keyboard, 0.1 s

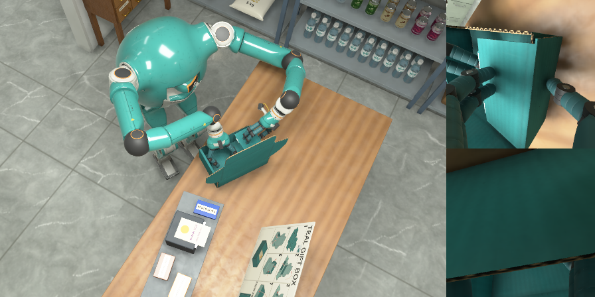R 64 1550 709, 24 88 -42, 93 -9 35, 40, tips 0 -29 145, 12 27 147, -12 28 147. L 183 1502 796, -52 80 -29, 71 59 39, 63, tips 0 41 146, 12 -39 146, -12 -39 146. Base. Camera 1572, 4 89 45, 100 -4 0

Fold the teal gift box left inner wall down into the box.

R> z7 L> f5 i2 l5 x9 thumb 0 -2 0 index 0 1 0 middle 0 1 0
